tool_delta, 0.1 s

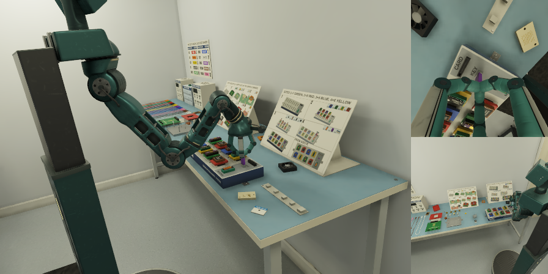R 97 420 961, 1 100 0, -93 1 -38, 0, tips 0 -6 135, 6 3 136, -6 4 135. Base. Camera 509, -4 32 95, 99 11 0

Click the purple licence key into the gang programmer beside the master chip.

R499499489499500500517t500518485i477487477m523487477
